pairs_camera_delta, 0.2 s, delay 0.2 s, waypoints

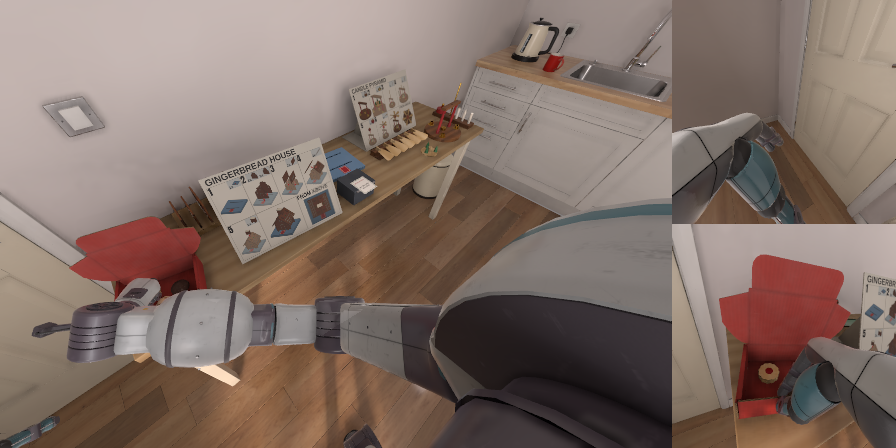R -516 235 668, -34 62 70, -1 -75 66, 0, tips 20 47 153, 25 68 156, 9 56 79. L -614 411 450, -21 18 96, 88 -39 27, 119, tips 21 14 152, 30 -130 154, 6 -130 154. Base. Camera 1507, 0 -66 -76

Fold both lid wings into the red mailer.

R: position x=+1 y=+0 z=+0 rotation rx=+0.0 ry=-0.3 rz=+0.2 grip=+5 thumb thumb_x=+1 thumb_y=-9 thumb_z=+0 index index_x=-2 index_y=+9 index_z=-1 middle middle_x=+0 middle_y=-1 middle_z=+6 | L: position x=+0 y=+0 z=+0 thumb thumb_x=+0 thumb_y=+0 thumb_z=+0 index index_x=+0 index_y=+0 index_z=+0 middle middle_x=+0 middle_y=+0 middle_z=+0 | base forward=+0 left=+0 turn_left=+0.0
